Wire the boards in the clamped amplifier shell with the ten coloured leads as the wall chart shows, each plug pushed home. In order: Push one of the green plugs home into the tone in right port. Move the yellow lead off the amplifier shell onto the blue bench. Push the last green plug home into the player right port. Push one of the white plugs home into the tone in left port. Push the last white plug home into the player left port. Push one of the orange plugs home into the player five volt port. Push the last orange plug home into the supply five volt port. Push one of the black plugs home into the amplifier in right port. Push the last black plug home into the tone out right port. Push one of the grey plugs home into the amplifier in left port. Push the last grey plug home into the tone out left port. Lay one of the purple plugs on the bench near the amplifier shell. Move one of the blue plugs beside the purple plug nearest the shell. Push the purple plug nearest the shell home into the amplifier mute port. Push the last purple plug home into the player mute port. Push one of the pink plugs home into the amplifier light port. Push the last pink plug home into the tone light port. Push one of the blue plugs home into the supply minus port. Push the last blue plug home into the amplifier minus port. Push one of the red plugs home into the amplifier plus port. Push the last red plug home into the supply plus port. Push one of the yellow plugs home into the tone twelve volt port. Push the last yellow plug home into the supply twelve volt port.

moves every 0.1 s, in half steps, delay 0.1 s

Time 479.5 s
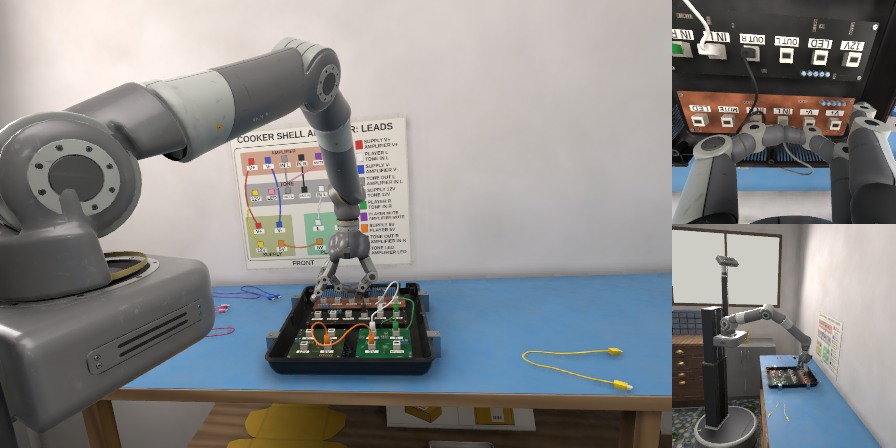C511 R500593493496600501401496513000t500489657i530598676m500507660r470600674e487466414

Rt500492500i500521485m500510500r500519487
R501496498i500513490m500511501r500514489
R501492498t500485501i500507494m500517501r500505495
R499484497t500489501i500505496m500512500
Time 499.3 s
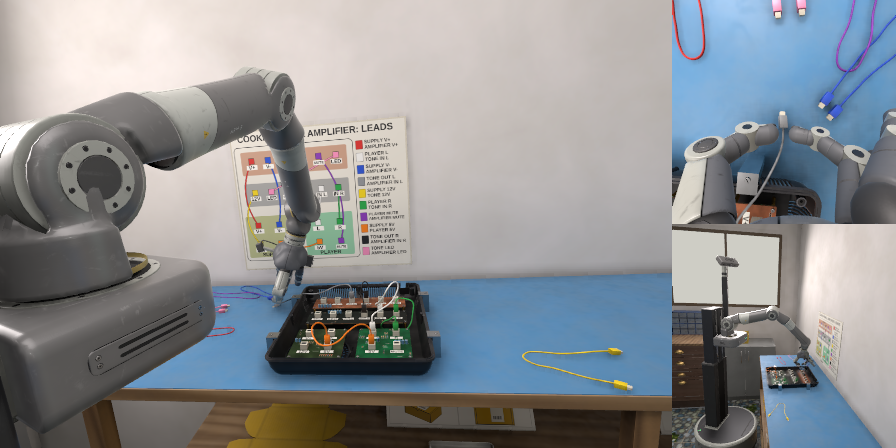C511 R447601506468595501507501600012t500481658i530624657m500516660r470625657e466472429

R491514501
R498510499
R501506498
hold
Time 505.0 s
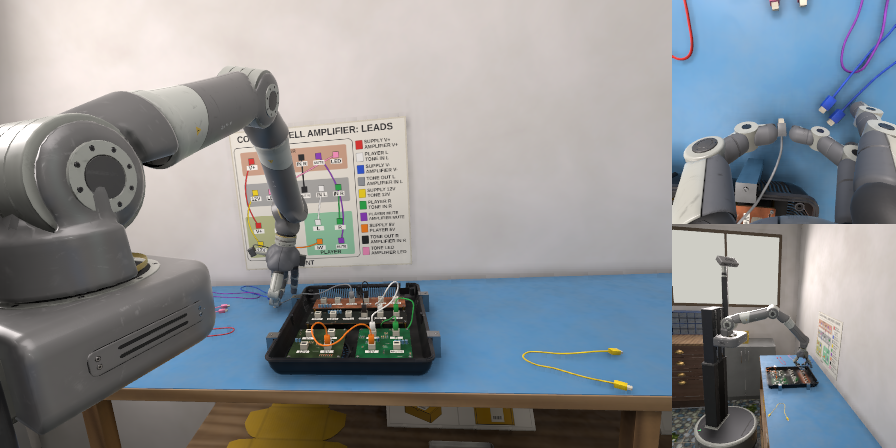C511 R445602506476597502507500600013t500480658i530595676m500517661r470602673e459470431

Rr500490505
hold
R502512494r500489505
hold
R503512492r500489505
Rt500505500i500530480m500495500r500519488
Rm500494500r500522485
Rt500505500r500521485
Rt500505499m500494499r500510492
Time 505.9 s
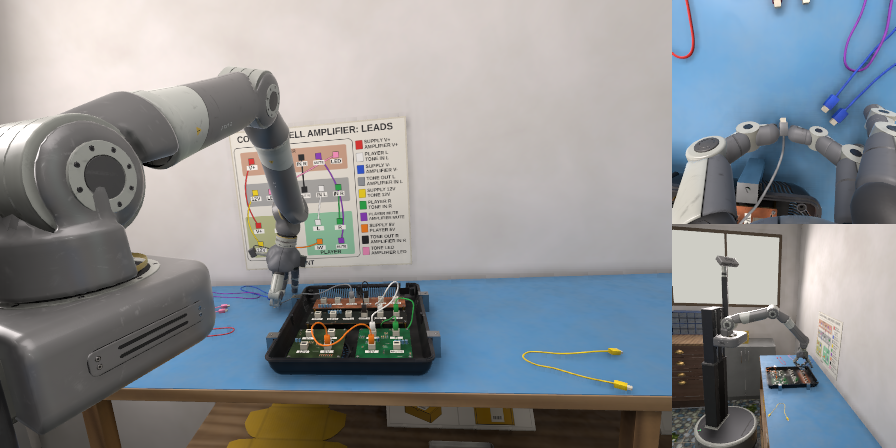C511 R446603505476597500507501600007t500483658i530616664m500513661r470615665e459471431

Rt500500499i500502498m500498499
Rt500502497i500497502m500494496r500498502
Rt500504496i500493506m500491494r500493506
Rt500506496i500492506m500490494r500493506
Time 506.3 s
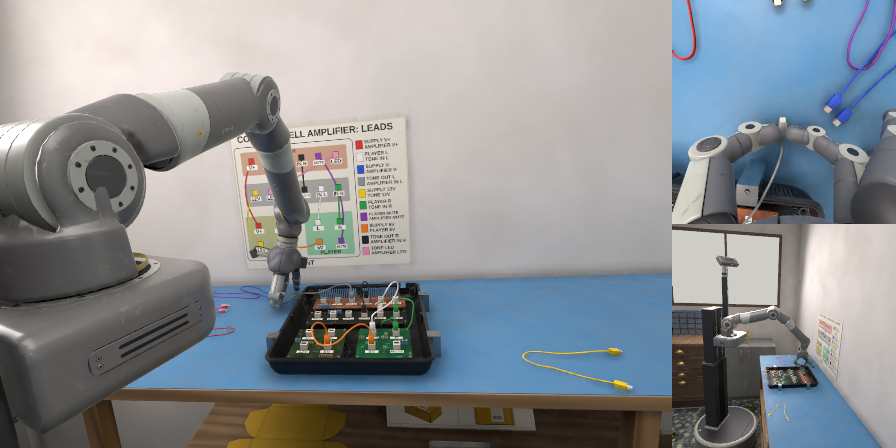C511 R446603505475597498508504600005t500484659i530624657m500512661r470625657e459473432

Ri500492506r500492506
Ri500492506r500492506
Ri500492505r500492506
R501500498i500492505r500492506
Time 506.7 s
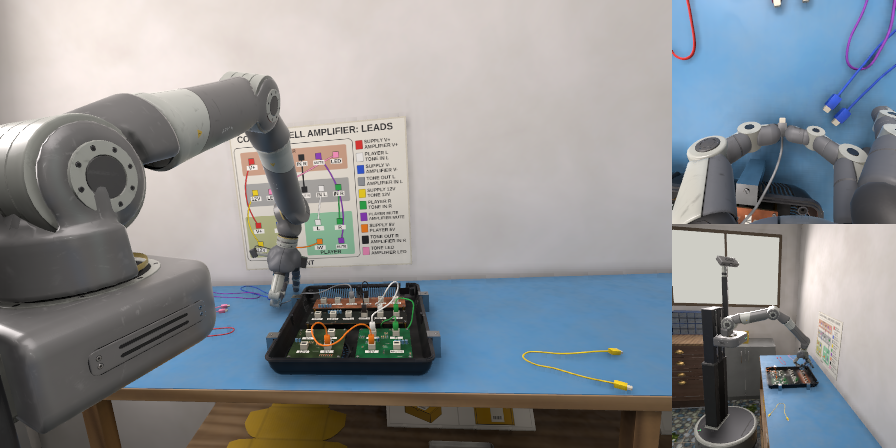C511 R446603506475597498508504600005t500484658i530614665m500511660r470618662e459472432

R501496498i500492505
R499486497i500492505r500492506
R498474499i500492504r500492505
R500462500i500492504r500492505
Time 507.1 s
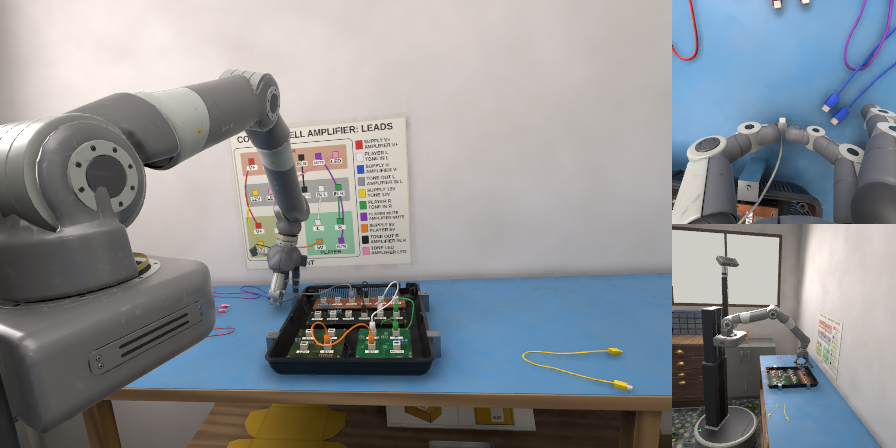C511 R446601505475597498508504600005t500484658i530605671m500511660r470612667e459471431

R500458500i500493504r500492505
R500466500r500492505
R500478500
hold
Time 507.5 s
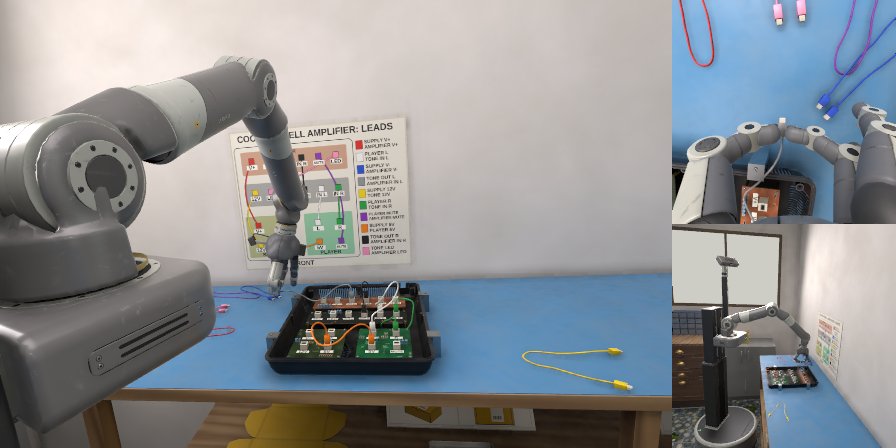C511 R446593505475597498508504600005t500484658i530597675m500511660r470603673e458465429

R500498500
hold
hold
R505494498501500492500t500509495i500501499m500486492r500501499
R508488494502498484500t500511494i500500499m500483490
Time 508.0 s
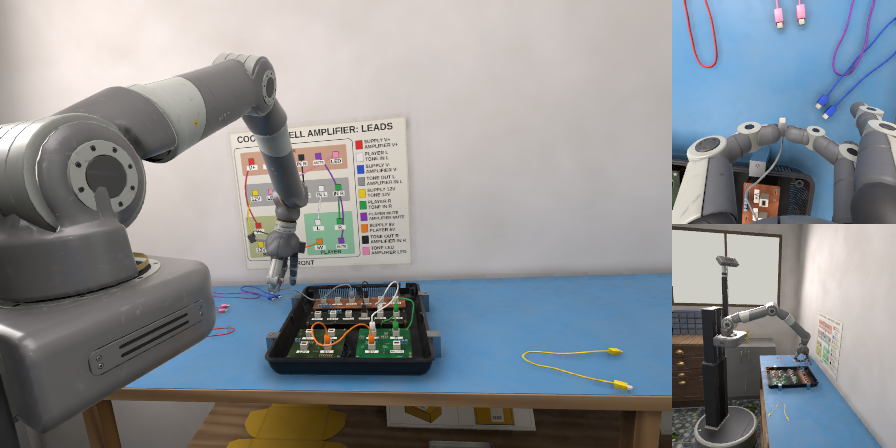C511 R446592505475597498508504600005t500484658i530595676m500511660r470599675e458465429

R512478489505496474500r500500499
R520472484506492464500t500512493i500499500r500498501
R528462480508486454500m500483490r500497501
R532454475512478447500r500496502
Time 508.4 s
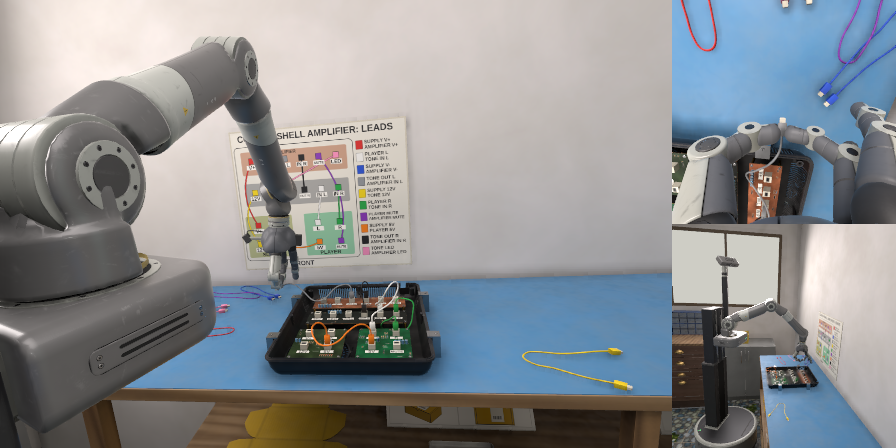C511 R449588503493600501505500600004t500484658i530595675m500511660r470599674e449455427

R535450474515466450500
R540452472516456455500
R547458470519448464500
R549464469518442472500
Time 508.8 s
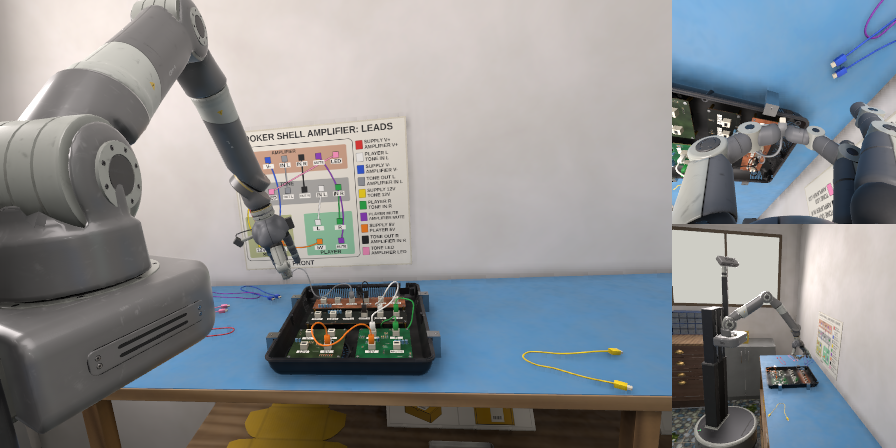C511 R458578498527595515479491597004t500484658i530595676m500511660r470595676e430441420

R552474465517440481500
R555482464515438488500
R559490464511434493500
R564496463511434500500
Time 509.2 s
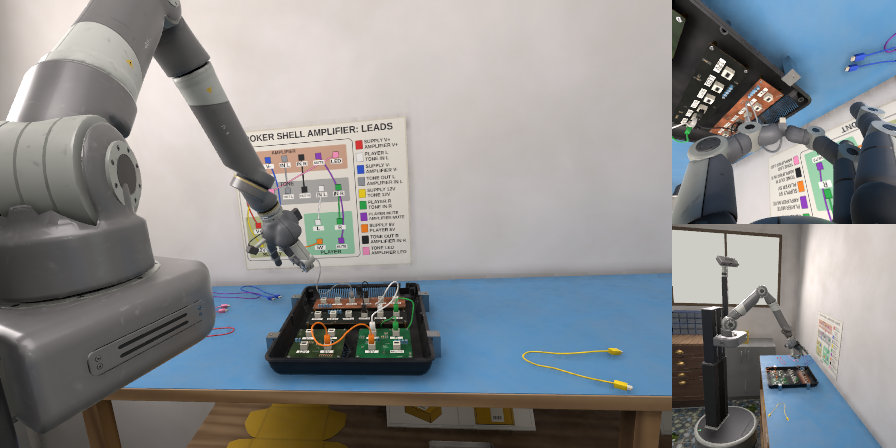C511 R470571491527587541436485575004t500484658i530595676m500511661r470595676e425431412

R566502464510434501500e589498493
R565506466508432503500e596512500
R563514467504432506500e602526506
R564522468504436508500
